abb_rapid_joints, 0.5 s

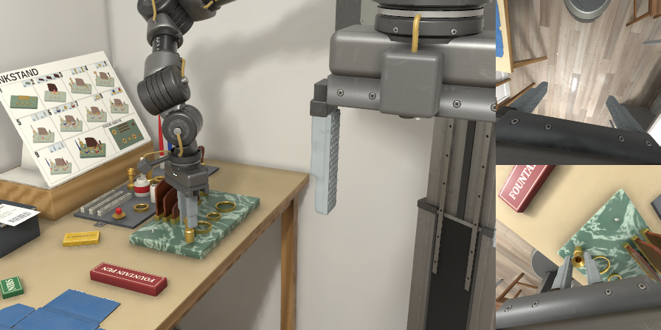R joints 66 53 -112 109 -53 -26 -40, 362 -358 877, 0 0 -100, 0 -100 0, 23. L joints 121 40 -127 85 -76 25 161, 569 395 1233, 0 0 -100, -50 87 -1, 110. Torso joints 921. Base. Camera 858 634 1398, -51 -79 -34, -83 55 -1
T_ROB_R: MoveAbsJ [65.8,52.9,-112.3,108.7,-53.3,-25.9,-40.1], vmax, fine, tool0;
T_ROB_R: g_MoveTo 22.8;
T_ROB_L: MoveAbsJ [121.0,39.5,-126.6,85.3,-76.0,24.8,160.9], vmax, fine, tool0;
T_ROB_L: g_MoveTo 110.0;
Set_torso [921.1];
Set_base [0.0,0.0,0.0];

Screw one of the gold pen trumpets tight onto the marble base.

T_ROB_R: MoveAbsJ [60.8,53.9,-104.2,108.4,-57.6,-27.3,24.0], vmax, fine, tool0;
T_ROB_R: g_MoveTo 13.0;
T_ROB_L: MoveAbsJ [121.0,39.6,-126.7,85.2,-76.0,24.7,160.9], vmax, fine, tool0;
Set_base [0.2,0.0,0.0];
